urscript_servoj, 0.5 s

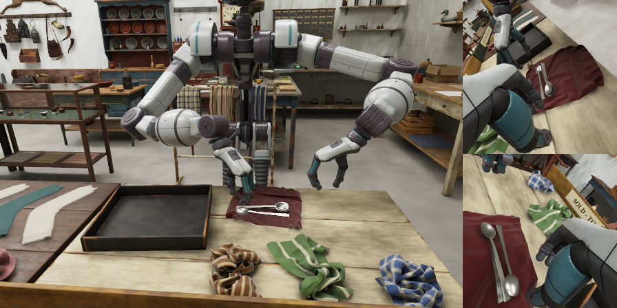R joints 58 32 -61 108 40 -66 21, 635 28 886, 0 -1 -100, 74 68 -1, 53, tips 21 21 153, 29 93 155, 6 94 154. L joints 73 67 -73 99 110 -60 -66, 599 324 926, 0 0 -100, -8 100 0, 41, tips 21 -27 153, 29 -89 155, 6 -88 155. Torso joints 533. Base. Camera 1575 115 1402, -93 -11 -36, -11 99 -2
servoj([1.0045, 0.5560, -1.0560, 1.8828, 0.7036, -1.1573, 0.3589]) # right
rq_move(142) # right
set_thumb([0.021, 0.021, 0.153]) # right
set_index([0.029, 0.093, 0.155]) # right
set_middle([0.006, 0.094, 0.154]) # right
servoj([1.2731, 1.1688, -1.2791, 1.7323, 1.9148, -1.0486, -1.1465]) # left
rq_move(168) # left
set_thumb([0.021, -0.027, 0.153]) # left
set_index([0.029, -0.089, 0.155]) # left
set_middle([0.006, -0.088, 0.155]) # left
set_torso([0.533])
set_base([0.000, 0.000, 0.0000])

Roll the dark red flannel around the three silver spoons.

servoj([1.0426, 0.5759, -1.0912, 1.8211, 0.8759, -1.0689, 0.1283]) # right
rq_move(167) # right
set_thumb([0.022, 0.028, 0.153]) # right
set_index([0.029, 0.086, 0.154]) # right
set_middle([0.006, 0.089, 0.154]) # right
servoj([1.2732, 1.0724, -1.2888, 1.6723, 1.8747, -1.0585, -1.1480]) # left
set_base([0.000, 0.000, 0.0001])
